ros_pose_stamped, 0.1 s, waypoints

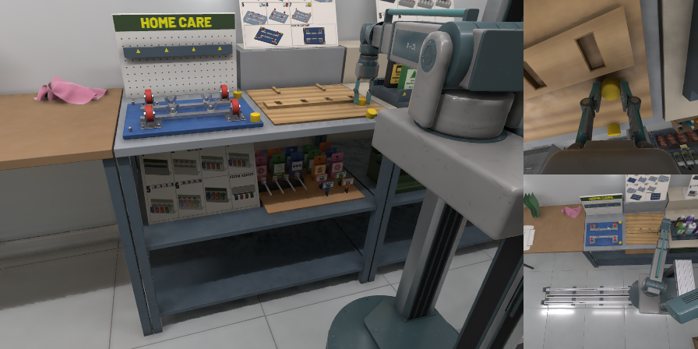R -101 -603 828, 0 0 -100, -97 26 0, 30. Base. Camera 583 512 1202, -23 -84 -49, -97 25 1
pose: {position: {x: -0.1006, y: -0.6026, z: 0.8276}, orientation: {x: -0.608, y: 0.794, z: -0.001, w: 0.000}}
gripper: {position: 0.0302}
base: {forward: 0.0000, left: 0.0000, turn_left: 0.000}

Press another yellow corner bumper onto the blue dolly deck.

pose: {position: {x: -0.1006, y: -0.6026, z: 0.8426}, orientation: {x: -0.608, y: 0.794, z: -0.001, w: 0.002}}
gripper: {position: 0.0000}
base: {forward: -0.0005, left: 0.0000, turn_left: 0.000}
